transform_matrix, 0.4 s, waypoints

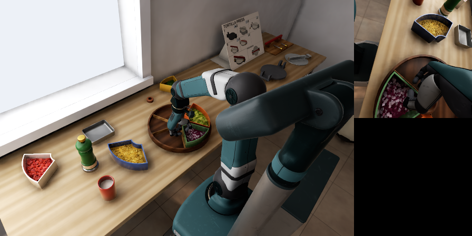R 368 -123 861, -36 -48 -80, 48 64 -60, 11, tips 18 29 106, 18 65 108, 7 44 73. Camera -64 457 1645, 46 -55 -69, -72 -69 7
matrix: -0.801 0.479 -0.360 0.368 0.599 0.639 -0.482 -0.123 -0.001 -0.601 -0.799 0.861; gripper: 0.011; thumb: 0.018 0.029 0.106; index: 0.018 0.065 0.108; middle: 0.007 0.044 0.073

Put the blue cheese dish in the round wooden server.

matrix: -0.894 0.425 -0.144 0.385 0.428 0.711 -0.559 -0.063 -0.135 -0.561 -0.817 0.904; thumb: 0.017 0.029 0.107; index: 0.017 0.065 0.108; middle: 0.007 0.043 0.074
